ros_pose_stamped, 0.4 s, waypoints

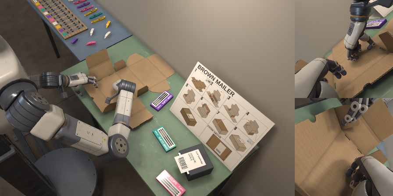R 501 -47 779, 19 0 -98, 9 100 2, 28, tips 16 18 106, 16 77 107, 6 44 74, -10 40 66, -21 39 59. L 369 56 838, 28 -5 -96, -95 15 -28, 71, tips 15 -4 124, 23 -89 126, 6 -90 125, -10 -40 66, -21 -39 59. Base. Camera 59 -784 1927, 38 45 -81, 76 -65 0
right_pose: {position: {x: 0.5013, y: -0.0471, z: 0.7793}, orientation: {x: 0.046, y: 0.994, z: 0.005, w: 0.094}}
right_gripper: {position: 0.0276}
right_thumb: {thumb_x: 0.0160, thumb_y: 0.0175, thumb_z: 0.1064}
right_index: {index_x: 0.0161, index_y: 0.0766, index_z: 0.1073}
right_middle: {middle_x: 0.0062, middle_y: 0.0436, middle_z: 0.0740}
right_ring: {ring_x: -0.0098, ring_y: 0.0401, ring_z: 0.0658}
right_little: {little_x: -0.0209, little_y: 0.0394, little_z: 0.0592}
left_pose: {position: {x: 0.3694, y: 0.0563, z: 0.8385}, orientation: {x: -0.641, y: 0.754, z: -0.110, w: 0.091}}
left_gripper: {position: 0.0706}
left_thumb: {thumb_x: 0.0147, thumb_y: -0.0040, thumb_z: 0.1241}
left_index: {index_x: 0.0233, index_y: -0.0894, index_z: 0.1255}
left_middle: {middle_x: 0.0062, middle_y: -0.0899, middle_z: 0.1250}
left_ring: {ring_x: -0.0102, ring_y: -0.0403, ring_z: 0.0661}
left_little: {little_x: -0.0211, little_y: -0.0395, little_z: 0.0595}
base: {forward: 0.0000, left: 0.0000, turn_left: 0.000}

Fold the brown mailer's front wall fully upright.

right_pose: {position: {x: 0.4959, y: -0.0514, z: 0.7634}, orientation: {x: 0.042, y: 0.995, z: -0.008, w: 0.087}}
right_gripper: {position: 0.0322}
right_thumb: {thumb_x: 0.0171, thumb_y: 0.0154, thumb_z: 0.1074}
right_index: {index_x: 0.0162, index_y: 0.0794, index_z: 0.1113}
right_middle: {middle_x: 0.0057, middle_y: 0.0435, middle_z: 0.0739}
right_ring: {ring_x: -0.0100, ring_y: 0.0399, ring_z: 0.0662}
right_little: {little_x: -0.0212, little_y: 0.0395, little_z: 0.0599}
left_pose: {position: {x: 0.3688, y: 0.0563, z: 0.8242}, orientation: {x: -0.671, y: 0.725, z: -0.113, w: 0.106}}
left_gripper: {position: 0.0701}
left_thumb: {thumb_x: 0.0146, thumb_y: -0.0043, thumb_z: 0.1241}
left_index: {index_x: 0.0233, index_y: -0.0892, index_z: 0.1256}
left_middle: {middle_x: 0.0062, middle_y: -0.0897, middle_z: 0.1250}
left_ring: {ring_x: -0.0103, ring_y: -0.0405, ring_z: 0.0665}
left_little: {little_x: -0.0215, little_y: -0.0396, little_z: 0.0597}
base: {forward: 0.0000, left: 0.0006, turn_left: 0.000}
